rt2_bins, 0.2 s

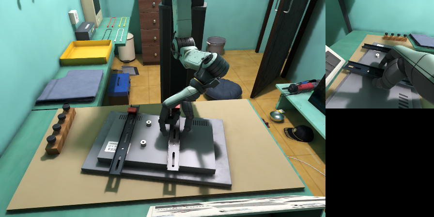R 626 77 88, 52 5 -85, 9 -100 0, 28, tips 19 23 148, 20 88 150, 8 53 89, -13 48 80. Base. Camera 1128 142 595, -76 -16 -62, -20 98 -1

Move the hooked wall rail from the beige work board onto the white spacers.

0 139 129 129 128 126 131 193 128 128 128 128 128 128 128 128 128 128 128 128 128 128 128
